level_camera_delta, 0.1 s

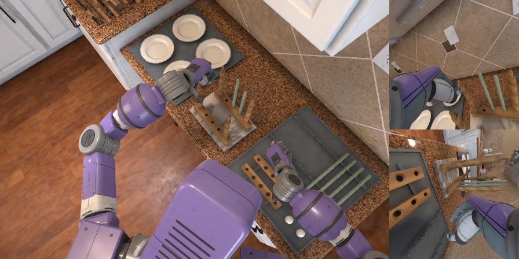R 292 989 253, 61 69 39, -61 10 79, 22, tips 15 28 124, 24 65 125, 6 66 125, -10 40 66. L 6 822 471, 23 97 13, -43 22 -88, 0, tips 35 -65 102, 21 -42 64, 5 -40 64, -10 -38 59. Base. Camera 1118, -5 94 33, 100 5 0

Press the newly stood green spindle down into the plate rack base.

R546511484486504514499t500500500i500500500r500500500 L527496498501497505500t500499500i500500500m500500500r500500501 B500500500
